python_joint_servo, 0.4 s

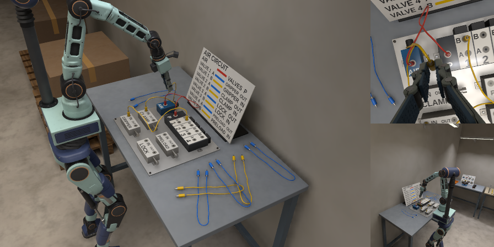R joints 9 8 0 120 7 36 -16, 482 -49 209, 27 3 -96, 4 -100 -2, 13. Torso joints 412. Base. Camera -188 -1448 1161, 38 70 -61, 88 -48 1
arm.servo_j([0.150, 0.148, 0.000, 2.099, 0.116, 0.630, -0.272])
arm.gripper.move(0.013)
torso.move(0.412)
base.move(0.000, 0.000, 0.000)

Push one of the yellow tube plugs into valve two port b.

arm.servo_j([0.585, 0.183, 0.138, 2.170, 0.674, 0.519, -1.298])
arm.gripper.move(0.000)
